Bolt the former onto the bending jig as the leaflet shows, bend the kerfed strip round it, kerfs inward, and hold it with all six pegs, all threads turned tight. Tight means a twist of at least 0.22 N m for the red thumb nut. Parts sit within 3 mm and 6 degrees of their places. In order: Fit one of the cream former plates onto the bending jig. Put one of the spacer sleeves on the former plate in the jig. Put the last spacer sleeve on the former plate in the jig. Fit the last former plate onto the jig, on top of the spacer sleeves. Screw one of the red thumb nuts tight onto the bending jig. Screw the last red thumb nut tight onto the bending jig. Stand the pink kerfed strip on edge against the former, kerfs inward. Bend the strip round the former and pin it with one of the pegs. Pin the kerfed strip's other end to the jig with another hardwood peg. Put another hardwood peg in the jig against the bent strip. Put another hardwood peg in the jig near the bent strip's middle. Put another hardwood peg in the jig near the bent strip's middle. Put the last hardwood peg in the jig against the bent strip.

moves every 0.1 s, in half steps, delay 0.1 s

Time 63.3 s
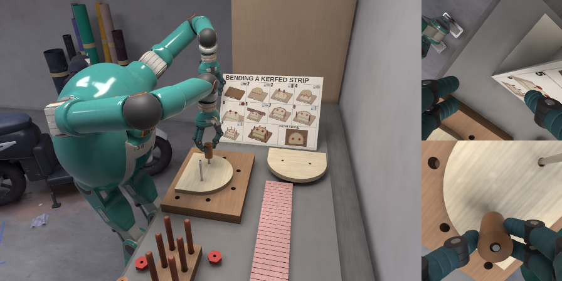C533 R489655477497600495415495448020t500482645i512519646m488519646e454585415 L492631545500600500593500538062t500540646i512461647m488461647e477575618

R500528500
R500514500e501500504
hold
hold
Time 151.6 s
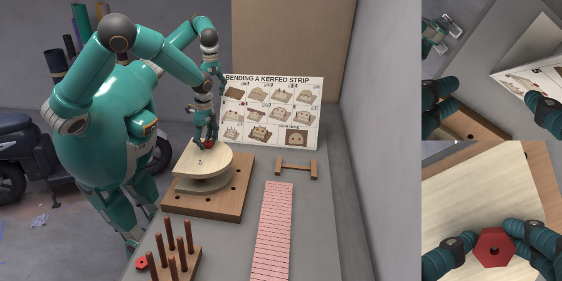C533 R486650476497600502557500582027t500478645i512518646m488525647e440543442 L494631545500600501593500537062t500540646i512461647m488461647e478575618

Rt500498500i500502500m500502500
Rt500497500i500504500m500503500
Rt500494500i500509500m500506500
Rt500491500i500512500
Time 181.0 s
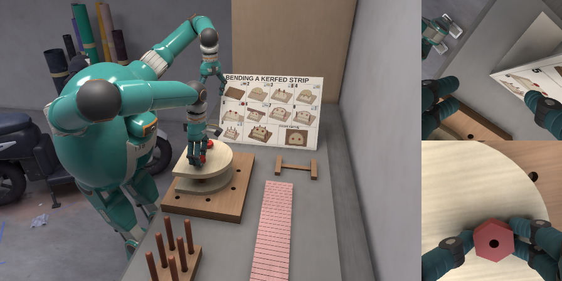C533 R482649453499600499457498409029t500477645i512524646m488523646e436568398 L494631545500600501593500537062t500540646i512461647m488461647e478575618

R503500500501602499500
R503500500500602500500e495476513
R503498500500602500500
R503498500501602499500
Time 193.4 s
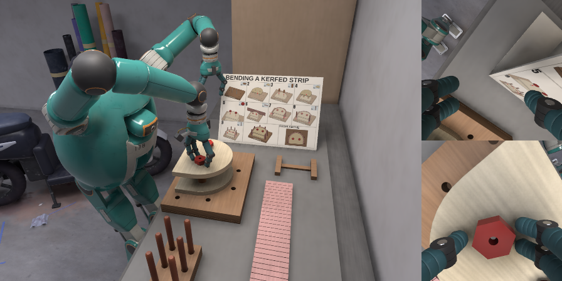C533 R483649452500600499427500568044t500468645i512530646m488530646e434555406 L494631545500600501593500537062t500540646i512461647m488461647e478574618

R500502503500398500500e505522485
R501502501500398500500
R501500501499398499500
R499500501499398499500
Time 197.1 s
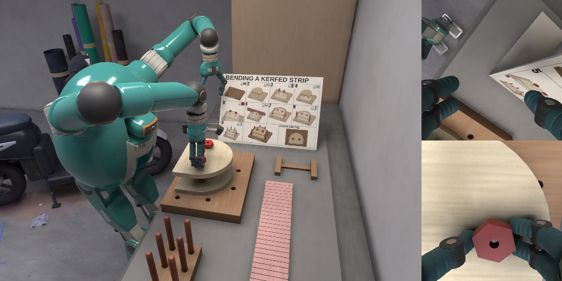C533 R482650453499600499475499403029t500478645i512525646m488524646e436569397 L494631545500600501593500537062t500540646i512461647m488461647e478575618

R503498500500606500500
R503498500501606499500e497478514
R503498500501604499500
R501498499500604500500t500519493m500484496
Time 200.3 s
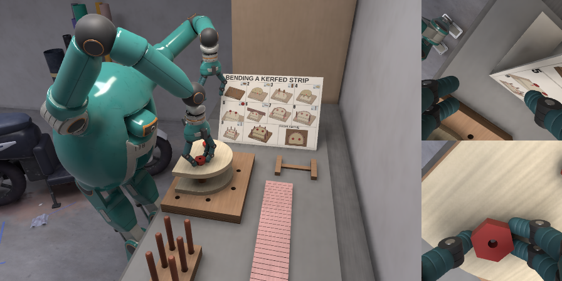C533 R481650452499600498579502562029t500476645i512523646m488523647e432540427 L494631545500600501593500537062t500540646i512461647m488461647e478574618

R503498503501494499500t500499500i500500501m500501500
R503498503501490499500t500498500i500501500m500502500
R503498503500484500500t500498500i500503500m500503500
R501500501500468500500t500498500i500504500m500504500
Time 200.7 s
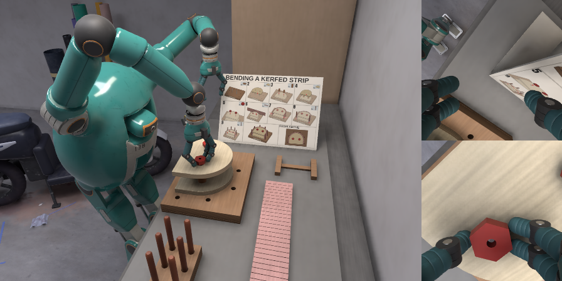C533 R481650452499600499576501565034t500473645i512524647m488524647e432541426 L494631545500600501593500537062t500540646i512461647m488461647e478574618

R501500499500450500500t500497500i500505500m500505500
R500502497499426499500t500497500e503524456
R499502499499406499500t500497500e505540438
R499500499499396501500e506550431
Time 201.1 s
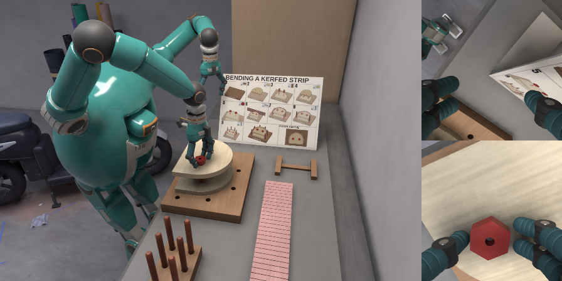C533 R482650452500600499546501589042t500470646i512529647m488529647e432544420 L494631545500600500593500537062t500540646i512461647m488461647e478574618

R501500499499396501500t500500499
R503500500499396499500t500501500
R501502501499396499500
R500500500500396500500
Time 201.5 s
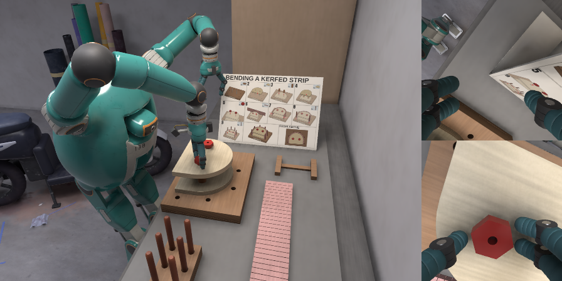C533 R482650452499600499469501595044t500469645i512530647m488530647e434553409 L494631545500600501593500537062t500540646i512461647m488461647e478574618

R501500499500396500500
R500502500499394499500
R500500503497402500500e505516490
R500500503499440501500
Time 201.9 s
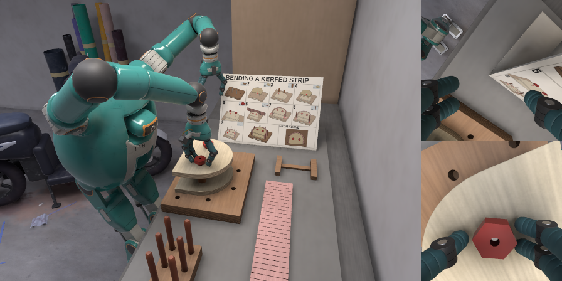C533 R483650452500600499410500544043t500469645i512530647m488530647e435560403 L494631545500600501593500537062t500540646i512461647m488461647e478574618

R500500500500478500500
hold
R500500500
hold
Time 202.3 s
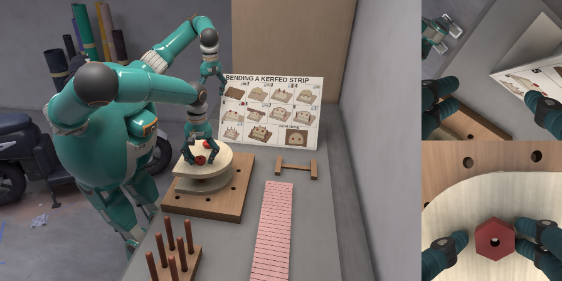C533 R483650452499600499402500518043t500469645i512530647m488530647e435561402 L494631545500600501593500537062t500540646i512461647m488461647e478575618

hold
hold
R500500503
hold
hold
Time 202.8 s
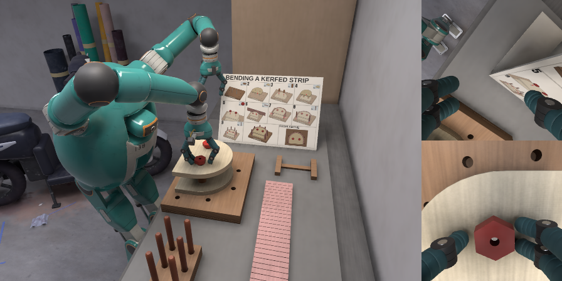C533 R483650452499600499402500518043t500469645i512530647m488530647e435561403 L494631545500600501593500537062t500540646i512461647m488461647e478575618

hold
R500500497500502500500t500508500i500495500m500495500
R499500496t500510500
R499500496500504500500t500505500i500495500m500495500
R499500499500506500500t500504500i500500499m500495500
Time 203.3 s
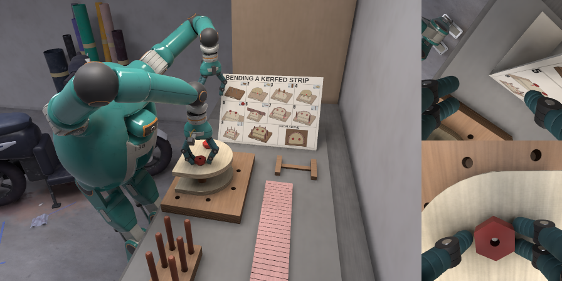C533 R483650452499600499402500519034t500475646i512527647m488526647e435561403 L494631545500600501593500537062t500540646i512461647m488461647e478575618

R499500499500518500500t500504499i500497499m500497499
R500500497500532500500t500513496i500490498m500492498
R499500499500540500500t500520492i500484496m500486495
R499500499500546500500t500521491i500484495m500485495
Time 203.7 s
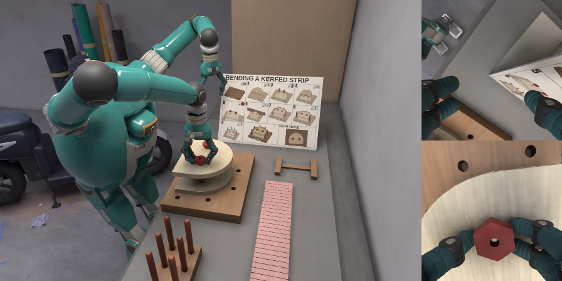C533 R483650452500600499405500533031t500477646i512525646m488524647e435560403 L494631545500600501593500537062t500540646i512461647m488461647e478575618

R499500499501548501500t500520492
R499500499501548501500i500485496m500486496
R499500499500548500500t500519493
R497498500500548500500i500486496m500487496e497482514
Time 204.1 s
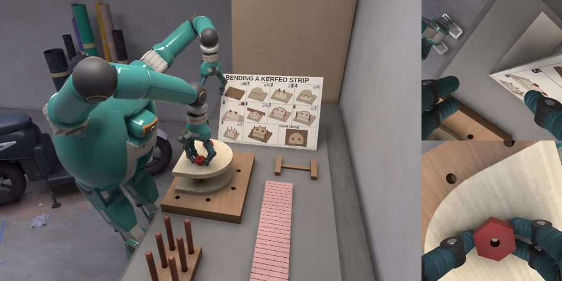C533 R483650452499600499422500563029t500478645i512525646m488523646e434558404 L494631545500600501593500537062t500540646i512461647m488461647e478575618

R497500500500548500500t500518493
R497500500500546500500
R497498500500536500500
R500500500500498500500
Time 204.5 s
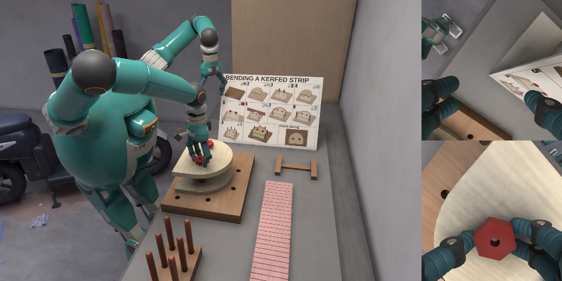C533 R482650451500600499448501586029t500478645i512525646m488523646e434555407 L494631545500600501593500537062t500540646i512461647m488461647e478574618

hold
hold
hold
hold
R499500499500510500500
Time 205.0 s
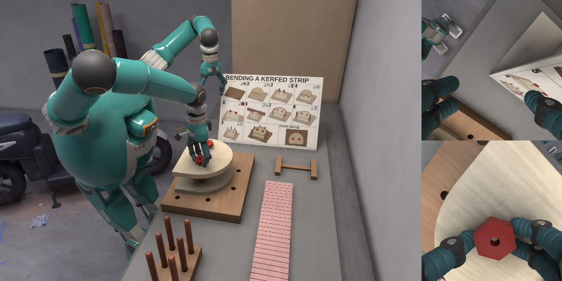C533 R482650452500600499448501585029t500478645i512525646m488523646e434555407 L494631545500600501593500537062t500540646i512461647m488461647e478574618

R499500499500520500500
R497500500500522500500
R499500501500520500500
hold
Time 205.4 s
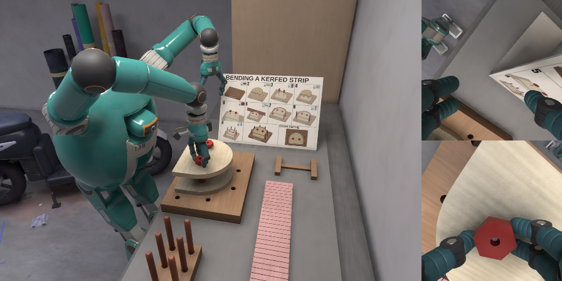C533 R482650451500600499457501590029t500478645i512525646m488523646e434555407 L494631545500600501593500537062t500540646i512461647m488461647e478574618

hold
R497500500500504500500t500514495i500490497m500491497
Rt500505498i500496499m500497499
Rt500499500i500501500m500501500
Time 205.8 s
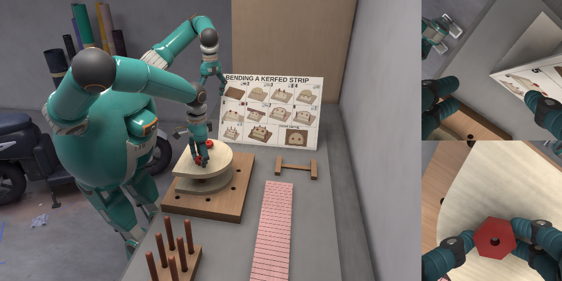C533 R482650451500600499461501592029t500478645i512525646m488523646e434554407 L494631545500600501593500537062t500540646i512461647m488461647e478574618

Rt500498500i500502500m500502500
Rt500497500i500503500m500503500
R500500500500500500500t500497500i500504500m500504500
Rt500492500i500505500m500507500
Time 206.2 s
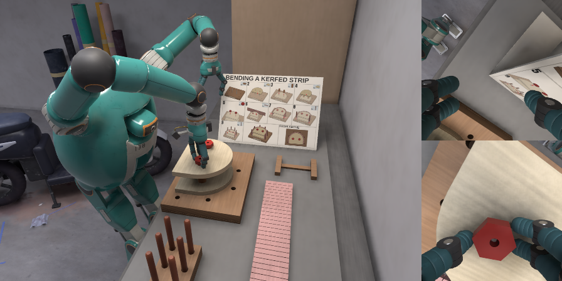C533 R482650451499600499462501592035t500474646i512527646m488526646e434554407 L494631545500600501593500537062t500540646i512461647m488461647e478574618

Rm500505500
Rt500496500
R500494500 L499498496497500500500t500496500i500504500m500504500
R500472500 L496494476489506503500t500495500i500505500m500505500
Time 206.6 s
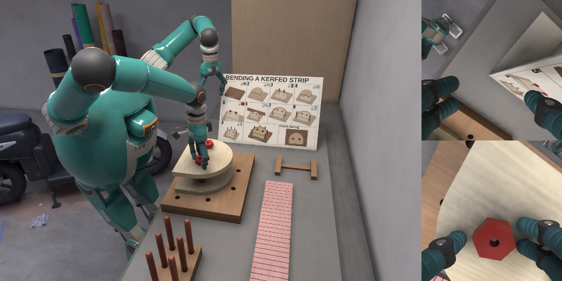C533 R482650451500600499462501592047t500467645i512531646m488532646e434554407 L494631545500600501593500537062t500540646i512461647m488461647e478574618

R501450501501498499500 L491486450477512502500t500495500i500505500m500505500
R503440511506494497500 L479476426464522506500t500498500i500502500m500502500
R505440528514490495500 L469466409454530510500t500492498i500506499m500506499
R506452555527484491500 L466450394446534510500t500497499i500502499m500502499
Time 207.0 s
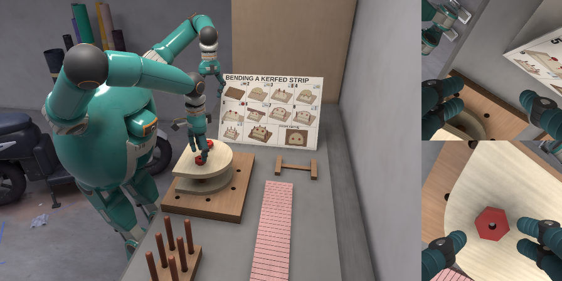C533 R483641453501600501460500592047t500467645i512532646m488532646e430551406 L491628534497599484596508527053t500535646i512466647m488466647e479573617

R505462581540476487500 L466436386439536508500t500493499i500506499m500506499
R504456598549472482500 L472420383433530505500t500502501i500499501m500500501
R510442606556472475500e494528467 L482408385432522501500m500499501e506484486
R520426602558476465500 L496396391431514497500
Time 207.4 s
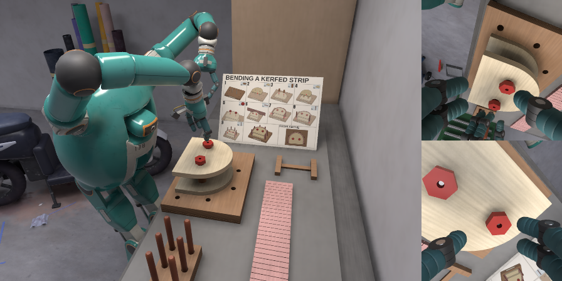C533 R484631470507596529445480581047t500467645i512532646m488532646e428555401 L484614509483583447598518497042t500530645i512470646m488470646e481571614

R531412591556484458500 L510388397431504494500i500499500m500499500
R543400575552496453500 L525384407434494491500
R555388555551508449500 L540380418435486490500
R560380531547518448500 L550376431437480491500
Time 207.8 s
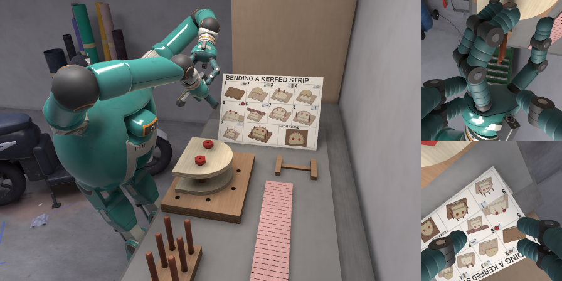C533 R491612491527571566428470562047t500467645i512532646m488532646e426560396 L486590486484549414599508486048t500533646i512468647m488468647e484568610

R557380520545524449500 L565368435435472493500
R555384511540534452500 L577364441435466495500i500508500m500508500
R551382499537542452500 L589362454432460498500i500523501m500504500
R546358462534546446500e430364583 L588378483438458495500i500509500m500501500e499458467
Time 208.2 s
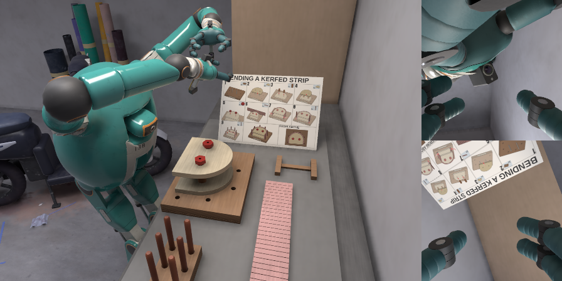C533 R505587494555530578427472562047t500467645i512532646m488530646e423560393 L498561473501506400600498500052t500533646i512460647m488467647e487566605

R544382436527552453500m500514503e453416558 L594390494439454491500i500502500e505462459
R552410404517564462500i500506501m500513502e469450537 L612430502454442492500e513470455
R554454383501570477500i500509502m500503501e478468526 L625464516469432493500e515480458
R546504377485570495500i500503501m500499500e482476519 L628506530493428498500i500499500e515490466
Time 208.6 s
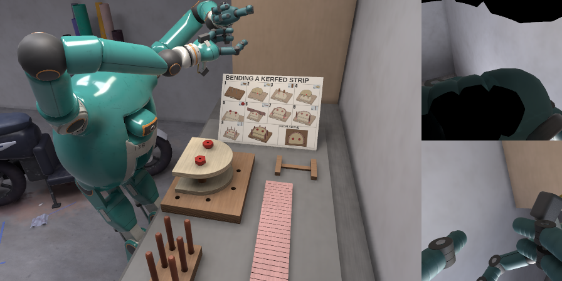C533 R517561480583492555445480581047t500467646i512530646m488533647e412543402 L519537472532469410594499534047t500533646i512469647m488468647e487558598

R533540381473566512500e487478521 L616540536517430503500e515494469
R517564393462556527500i500499500e487476524 L597566535537438510500e509492475
R504584405458546540500e489478524 L578588530548448515500e506490478
R489596422458534548500e491480522 L560602529556460519500e505492479
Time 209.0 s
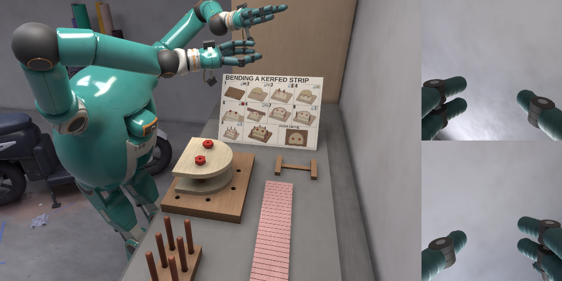C533 R525567454599502514486497599048t500467646i512533647m488532647e409539405 L546544480572478434567493574048t500533646i512468647m488468647e490556592

R478602436457522554500e494484520 L543608528562470522500e505492482
R465600451460512557500e494488514 L523608528564480524500e502490482
R454598463463502560500e497496506 L506608524567490527500e503492483
R444596476466492563500e502508487 L489606524567498530500e505496485
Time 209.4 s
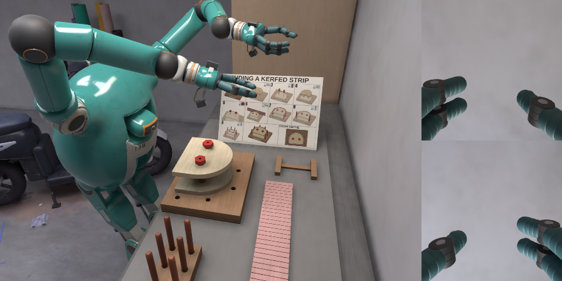C533 R520589439592538490499527596048t500467646i512532647m488532647e407536408 L556568486586516451551466579048t500533646i512468647m488468647e491555588

R437590486470484564500e507524469 L478604523566506532500
R429584495476476564500e510536461 L467598520564516533500
R422578502478470564500e514542457 L457592521560522534500
R419566510484464562500e515548455 L444584522556528536500
